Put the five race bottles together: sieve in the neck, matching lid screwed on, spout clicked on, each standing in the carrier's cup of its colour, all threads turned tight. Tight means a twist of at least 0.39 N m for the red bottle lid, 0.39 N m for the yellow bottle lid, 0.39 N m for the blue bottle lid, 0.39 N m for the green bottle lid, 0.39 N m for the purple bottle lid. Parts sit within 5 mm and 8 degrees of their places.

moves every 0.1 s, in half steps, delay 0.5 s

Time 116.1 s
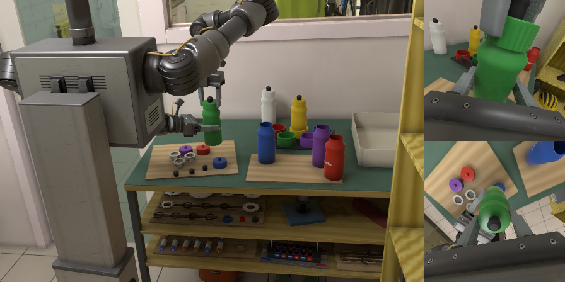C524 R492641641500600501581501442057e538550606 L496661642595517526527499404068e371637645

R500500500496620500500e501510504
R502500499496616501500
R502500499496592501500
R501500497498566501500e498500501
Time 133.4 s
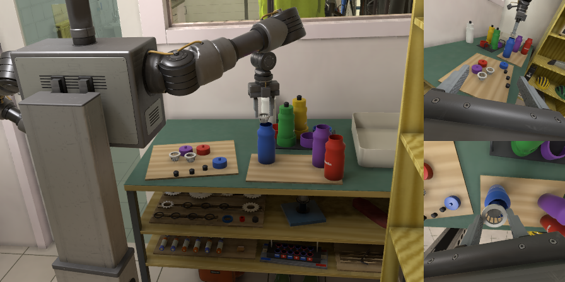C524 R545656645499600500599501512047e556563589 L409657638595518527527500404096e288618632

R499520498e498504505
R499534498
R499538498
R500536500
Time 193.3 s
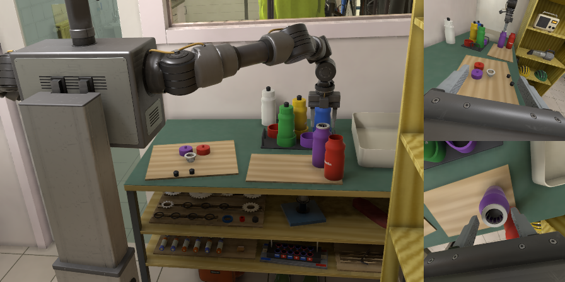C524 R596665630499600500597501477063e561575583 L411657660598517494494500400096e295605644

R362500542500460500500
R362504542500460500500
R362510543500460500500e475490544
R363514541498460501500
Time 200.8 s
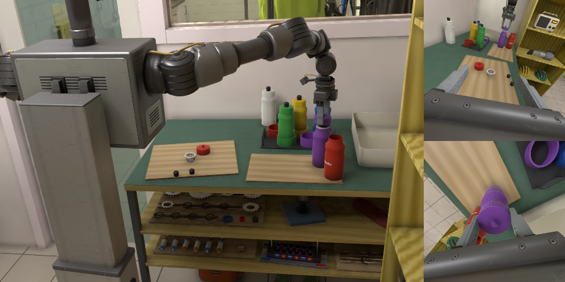C524 R596659630500600500548500588057e561570583 L411657660598517494494500400096e295605644

R500532500
R500540500
R499540498
R500530500499504498500
R500520500500522500500
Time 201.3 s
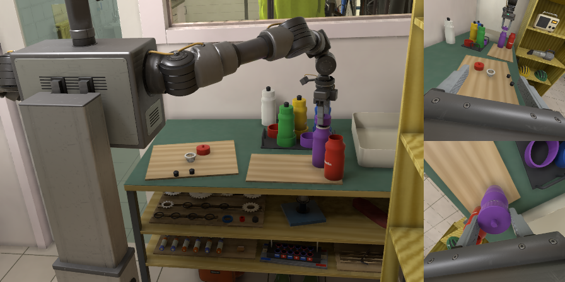C524 R596660630500600500549500587057e561571583 L411657660598517494494500400096e295605644

R502520499500548500500
R504520499501580502500
R504520499501606502500
R504520499501620502500
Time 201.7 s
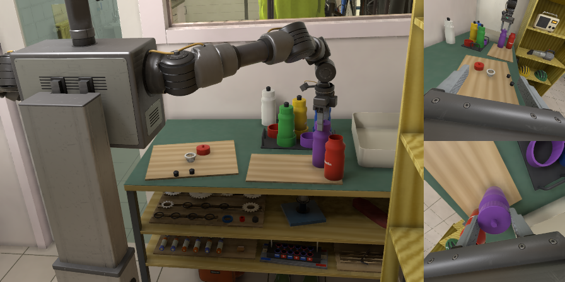C524 R596666630500600500549500587057e561574584 L411657660598517494494500400096e295605645

R502520499501622502500
R502520499500622500500
R502520499500622500500
R502520499501622502500
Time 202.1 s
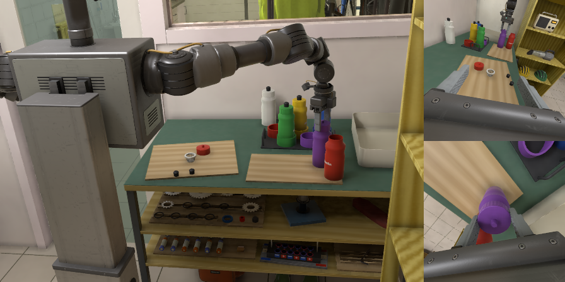C524 R596666630501600500577499564057e561577584 L411657659598517494494500400096e295605644

R502520499501622502500e504512499
R502520499501622502500e504510499
R502520499501624502500e500508496
R502520499501624502500e500508496
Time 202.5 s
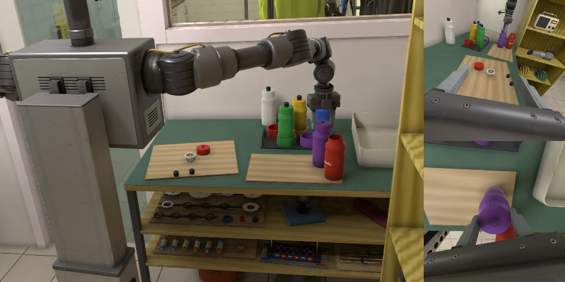C524 R596666631501600500599499490057e561580584 L411657659598517494494500400096e295605644

R502520499501622502500e501508497
R502520499501624502500e501510497
R502520499501624502500e501510497
R502520499501622502500e499512498
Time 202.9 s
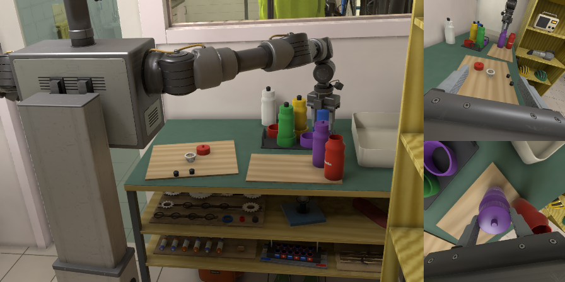C524 R596666631501600500562500421057e561581584 L411657659598517494494500400096e295605644

R502520499501622502500e499508498
R502520499501624504500e499510498
R502520499501622504500e499506498
R502520499501622502500e499508498
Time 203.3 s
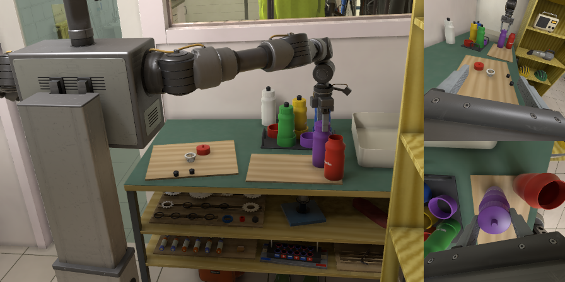C524 R596666631502600500486501401057e561581583 L411657659598517494494500400096e295605644

R500520500501624502500e501510497
R502520499501624502500e499510498
R502520499501622504500e500508500
R502520499503622503500e502510495
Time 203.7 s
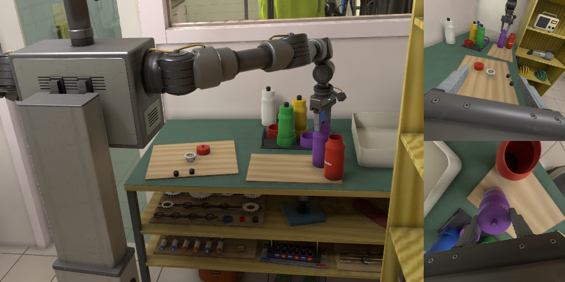C524 R596667630501600500419501441057e561582584 L411657659598517494494500400096e295605644

R502520499503624501500e502510495
R503520501503622501500e501512497 Le498502501
R503520501501620502500e500510500
R503520501501610502500e501514497
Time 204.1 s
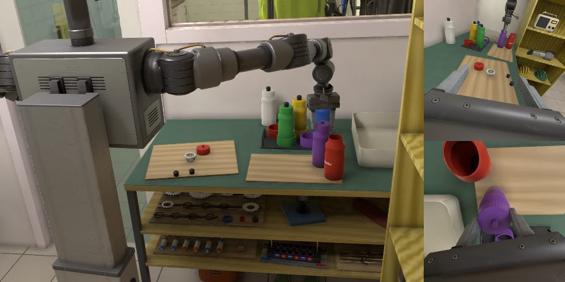C524 R596667630501600500401501517057e561582584 L411657659598517494494500400096e295605644

R503520501503594501500e505514490
R504520499503574501500
R504520499503556501500
R504520499503534501500
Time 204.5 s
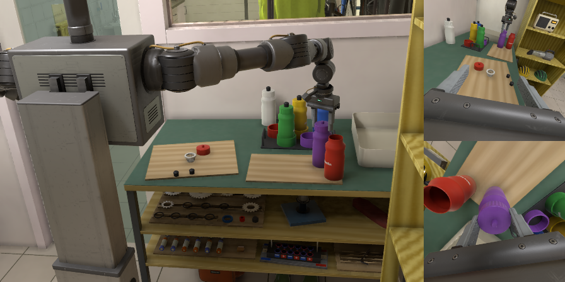C524 R596667630501600500444501583057e560582585 L411657659598517494494500400096e295605644

R503518501501518502500
R503510501
R503504501
R502502499
